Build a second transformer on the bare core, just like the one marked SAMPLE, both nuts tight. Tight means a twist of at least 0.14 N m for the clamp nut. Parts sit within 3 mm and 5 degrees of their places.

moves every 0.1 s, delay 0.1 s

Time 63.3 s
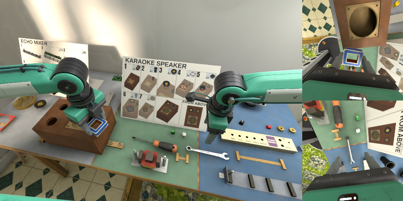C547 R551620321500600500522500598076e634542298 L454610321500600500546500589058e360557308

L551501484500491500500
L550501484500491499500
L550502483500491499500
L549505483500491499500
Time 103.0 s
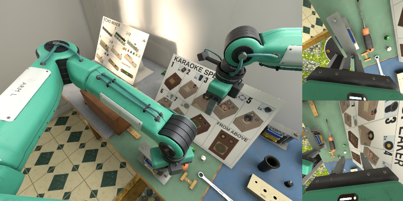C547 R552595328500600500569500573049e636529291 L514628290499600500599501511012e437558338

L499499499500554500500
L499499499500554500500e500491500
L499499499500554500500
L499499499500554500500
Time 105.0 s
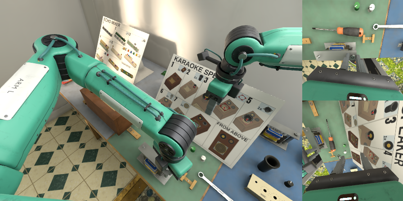C547 R552595328500600500569500573049e636529291 L515628290500600500566500425021e438554338

L499499499501444500500
L499500499501444500500e499505500
L499500499500444500500
L499499499500443500500
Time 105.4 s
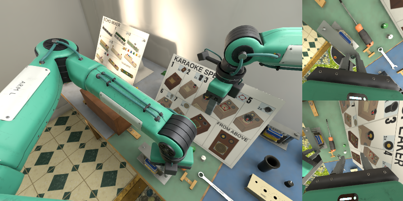C547 R552595328500600500569500573049e636529291 L514628290500600500600500498021e438556338

L499499499500443500500
L499500499500443500500
L499500500500443500500
L499499500500443500500
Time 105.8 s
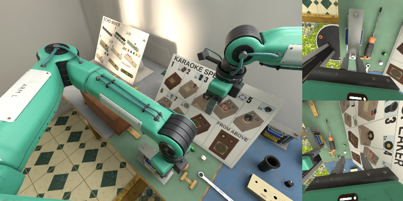C547 R552595328500600500569500573049e636529291 L514628290500600500568500573021e437560338

L499499499500443500500e497505500
L499499498500444500500
L499499499500444500500
L499500499500443500500
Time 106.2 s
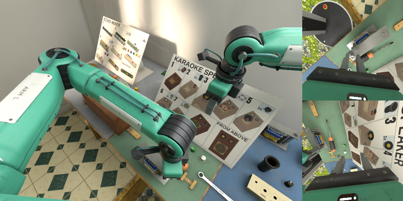C547 R552595328500600500569500573049e636529291 L514628290500600500493500600021e436563338

L499500499500443500500
L499500499500444500500
L500499499500444500500
L499499499500443500500
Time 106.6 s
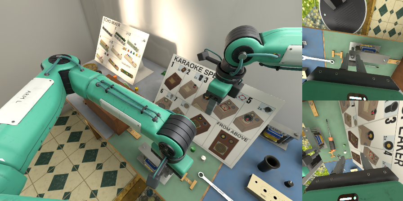C547 R552595328500600500569500573049e636529291 L514628290500600500421500562021e436568338

L499499499500443500500e499509498
L499500499500445500500
L500500499500458500500
L499499499500475500487
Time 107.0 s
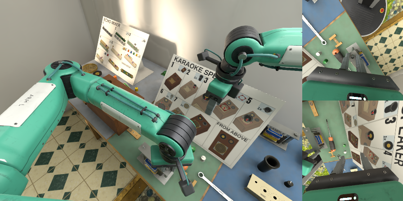C547 R552596328500600500569500573049e636529291 L514628290500600499401500487021e435572337

L499499499501494500500
L499500499501510500500
L499500499500531500500
L499500499500548500496
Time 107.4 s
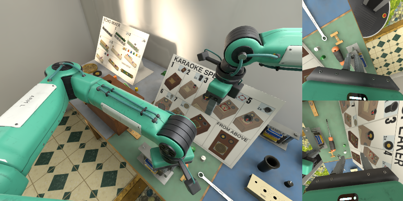C547 R552596328500600500569500573049e636529291 L514628290499600500401499485012e435573337

L499500499500555500500e499488502
L499500499500556500500
L499500499500557500500
L499500499500557500500
